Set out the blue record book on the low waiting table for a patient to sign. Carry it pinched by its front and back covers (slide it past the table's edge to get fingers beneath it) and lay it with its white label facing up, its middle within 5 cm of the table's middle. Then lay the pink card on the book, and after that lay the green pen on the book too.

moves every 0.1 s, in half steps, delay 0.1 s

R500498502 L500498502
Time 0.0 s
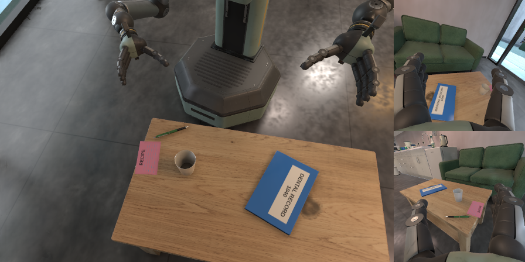C559 R450666410540507409408499460126t500425645i523574647m500574647r477574647e447695535 L576625359447508416416485552126t500576645i523426647m500426647r477426647e629551444

hold
L498498500500500504500
L498498494503498508500
L497498488503496514500
L497496484505496520500
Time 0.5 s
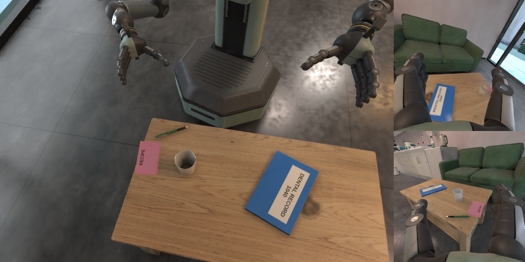C559 R450666410540507409408499460126t500425645i523574647m500574647r477574647e447695535 L575625358448506415416480550126t500576645i523426647m500426647r477426647e631553443

L497496480508496525500
L494494476508494529500
L494494470509494535500
L493492466511492543500
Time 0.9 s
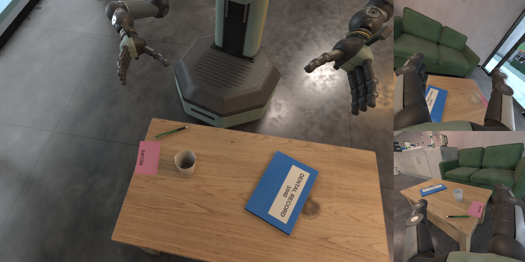C559 R450666410540507409408499460126t500425645i523574647m500574647r477574647e447695535 L574624352450500413421458545126t500576645i523426647m500426647r477426647e635559440

L493490462512492549500
L493488460512492555500e524554470
L495488454513492561500e522560466
L496486452513490565500e524568468
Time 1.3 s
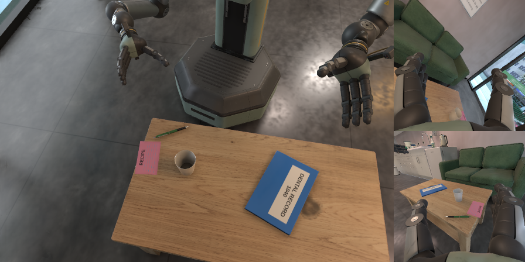C559 R450666410540507409408499460126t500425645i523574647m500574647r477574647e447695535 L573622342458490410443426535126t500576645i523426647m500426647r477426647e640571434

L500482452514490573500e522574470
L502482450514492579500e520578470
L506484447514492585500e514588469
L512482449513492589500e508590469
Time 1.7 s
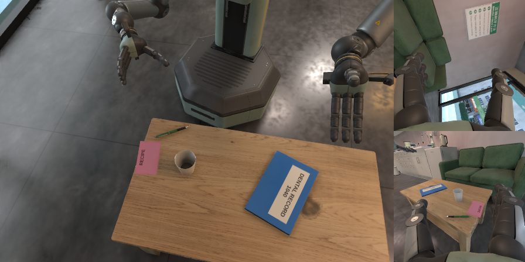C559 R450666410540508409408499460126t500425645i523574647m500574647r477574647e447695535 L574619331474479406493403524126t500576645i523426647m500426647r477426647e644588427

L518484450511490593500e508594471
L524488450509490600500e502598470
L529496454508490604500
L535504457506488608500
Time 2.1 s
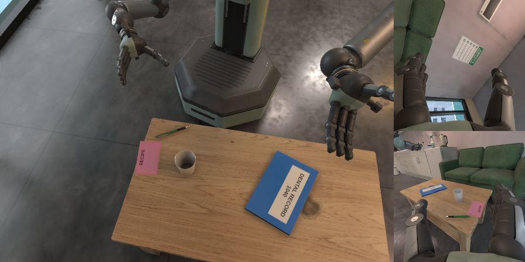C559 R450666410540507409408499460126t500425645i523574647m500574647r477574647e447695535 L580617319499476403560422519126t500576645i523426647m500426647r477426647e644609421

L539512459504488612500
L541522463502486612500e472594480
L544534467501482616500e465602483
L544550473501478618500
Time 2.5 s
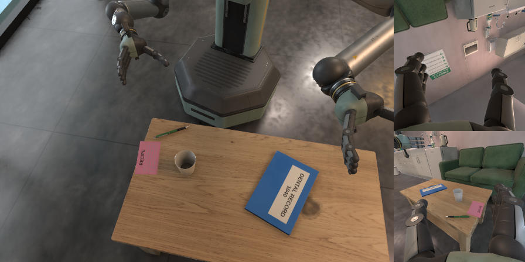C559 R450666410540507409408499460126t500425645i523574647m500574647r477574647e447695535 L589623310526489404596493527126t500576645i523426647m500426647r477426647e638630416

L538558477499476616500e449598484
L531566482496474613500e443592486
L521572484496470609500e439584487
L507576487496468605500e433578487
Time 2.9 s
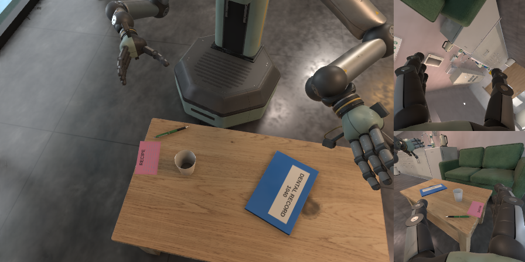C559 R450666410540507409408499460126t500425645i523574647m500574647r477574647e447695535 L596640306543522413554571545126t500576645i523426647m500426647r477426647e626650414

L495576490498466600500e427572487
L485576493497466594500e425564490
L473574494499466588500e425554492
L464570495502466582500e423546492
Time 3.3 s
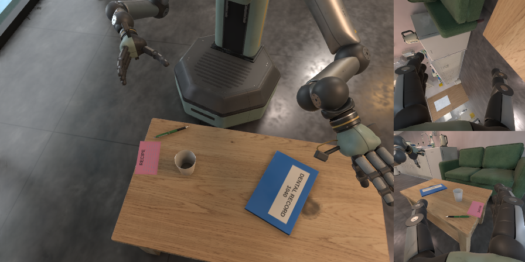C559 R450666410540507409408499460126t500425645i523574647m500574647r477574647e447695535 L593656304540548422491587549126t500576645i523426647m500426647r477426647e610664412

L456566497504466574500e423538490
L448566502505466572500e421534492
L442562504509466566500e423530494
L442554506510470557500e429522495
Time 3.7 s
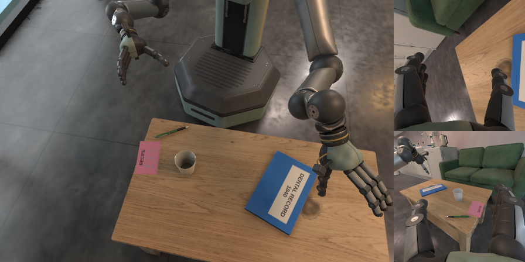C559 R450666410540507409408499460126t500425645i523574647m500574647r477574647e447695535 L582671304526570434437565544126t500576645i523426647m500426647r477426647e594672410

L438552509510472553500e432518497
L439546511512474547500e436516499
L441540512513476543500e444510498
L445534514513478537500e450506500
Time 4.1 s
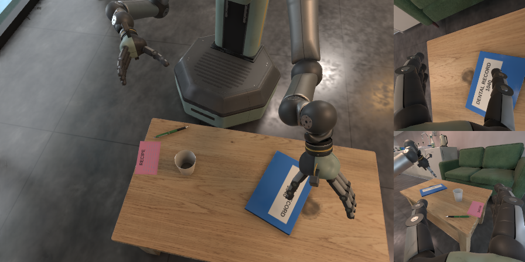C559 R450666410540507409408499460126t500425645i523574647m500574647r477574647e447696535 L568682306511583445411533532126t500576645i523426647m500426647r477426647e580675410

L449528512512482531500e456504501
L459520511512486523500e464502501
L465516511509488519500
L475510508505492514500
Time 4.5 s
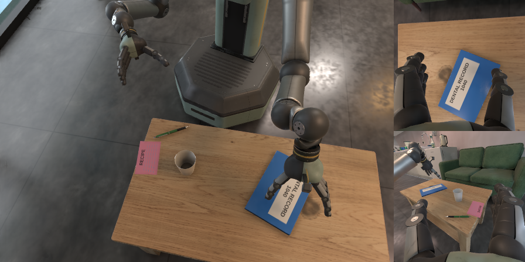C559 R449666410540507409408499460126t500425645i523574647m500574647r477574647e447695535 L558687309500588453403512523126t500576645i523426647m500426647r477426647e573676410

L482508505505494510500
L492502503
hold
hold
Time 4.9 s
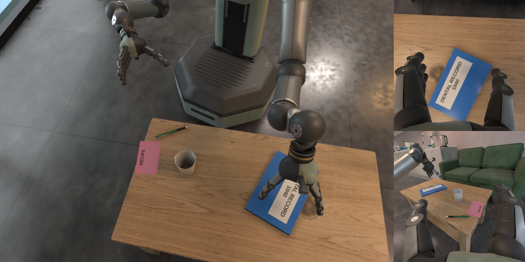C559 R449666410540507409408499460126t500425645i523574647m500574647r477574647e447695535 L556688309498589455402508521126t500576645i523426647m500426647r477426647e571676410

hold
L500498502
hold
L500496504
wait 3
L495510492
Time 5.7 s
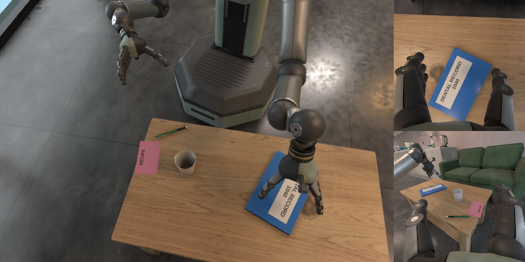C559 R449666410540507409408499460126t500425645i523574647m500574647r477574647e447695535 L556688310498589455402508521126t500576645i523426647m500426647r477426647e571676410

L491526481
L485546467
L483558459498502500500
L479568459
